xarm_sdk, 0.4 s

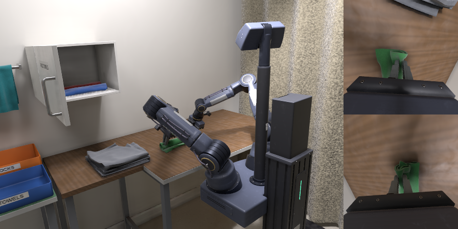R 568 -113 41, 36 -1 -93, -93 3 -36, 11. L 572 112 43, 36 0 -93, 93 -2 36, 10. Base. Camera -684 951 665, 78 -56 -28, -59 -80 -6
right.set_servo_cartesian([568.0, -112.5, 41.4, -158.9, 0.2, -91.6])
right.set_gripper_position(87)
left.set_servo_cartesian([572.4, 112.4, 43.3, 158.7, -0.3, 88.8])
left.set_gripper_position(80)
base.move(0.0, 0.0, 0.0)

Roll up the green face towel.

right.set_servo_cartesian([566.6, -112.4, 47.4, -145.9, -0.1, -91.1])
right.set_gripper_position(64)
left.set_servo_cartesian([570.3, 113.1, 48.6, 145.5, 0.0, 89.0])
left.set_gripper_position(66)
base.move(-0.1, -0.1, 0.0)
